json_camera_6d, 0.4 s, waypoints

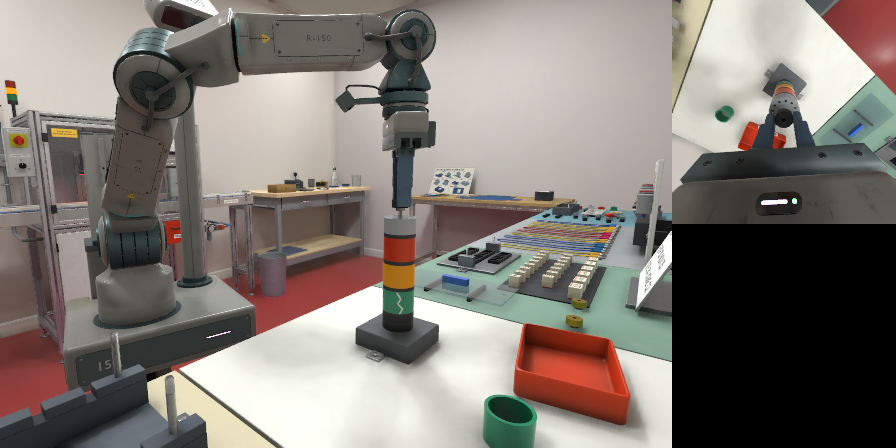R 101 -40 555, 0 99 15, -2 -15 99, 26. Camera 286, -1 -99 -16
{"arm": {"position": [0.101, -0.040, 0.555], "rotation": [-1.000, 0.005, -0.016, -0.017, -0.153, 0.988], "gripper": 0.026}}

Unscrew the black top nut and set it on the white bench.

{"arm": {"position": [0.098, -0.054, 0.551], "rotation": [-0.999, -0.006, 0.054, 0.054, -0.152, 0.987], "gripper": 0.000}}
